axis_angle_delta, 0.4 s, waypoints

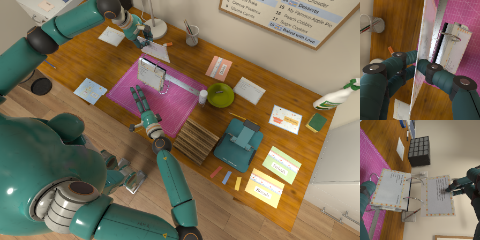R 396 -120 284, 47 87 -15, 17 8 98, 120, tips 0 -69 145, 12 68 146, -12 68 147. L 627 -4 342, 40 -13 -91, -91 -19 -37, 0, tips 0 4 144, 12 -7 147, -12 -8 147. Base. Camera 218 -458 948, 28 20 -94, 55 -83 -1

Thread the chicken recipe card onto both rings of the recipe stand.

right position: 0.1 0.0 0.0; rotation: -0.35 0.24 -0.90 0.6; index: 0.0 0.0 0.0; middle: 0.0 0.0 0.1
left position: -0.2 0.1 0.0; rotation: -0.31 0.91 -0.27 0.3; thumb: 0.0 -1.3 -0.6; index: 0.0 1.4 -0.7; middle: 0.0 1.2 -0.5
base: 0.0 0.0 0.0
